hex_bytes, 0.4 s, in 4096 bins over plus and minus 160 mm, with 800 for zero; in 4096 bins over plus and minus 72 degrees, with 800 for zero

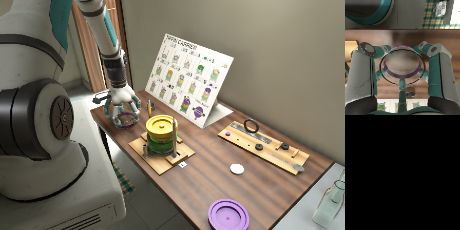R -213 581 822, 0 100 0, 27 0 96, 90, tips 0 -52 146, 50 -16 146, 31 42 146, -32 43 146, -50 -17 146. Base. Camera 1384, -2 57 82, 100 3 0

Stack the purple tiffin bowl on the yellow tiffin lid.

7FE7FD3FF80080080086F800800800800800800800800800800800800800800800800800800
